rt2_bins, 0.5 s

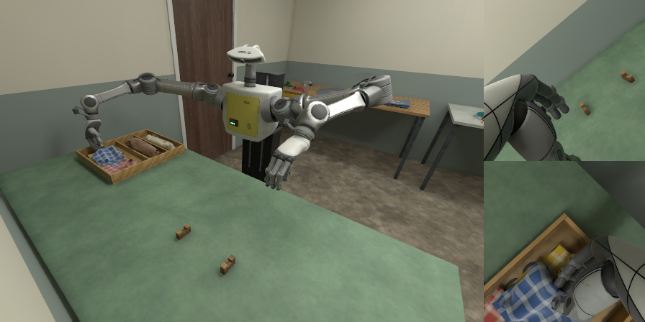R 661 -521 886, 0 72 -70, 24 -68 -70, 12, tips 16 36 135, 25 64 135, 7 65 135, -11 65 132. L 543 442 1024, 20 -2 -98, -97 9 -20, 64, tips 12 -11 134, 25 -91 135, 7 -91 135, -12 -91 131. Base. Camera 1074 667 1410, -72 -49 -50, -58 81 3

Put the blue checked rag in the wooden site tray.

0 128 127 129 127 128 128 181 128 123 128 128 134 128 128 133 128 128 133 128 128 128 128 128 128 128 97 128 128 128 128 128 128 128 128 128 128 128 128 128 128 128
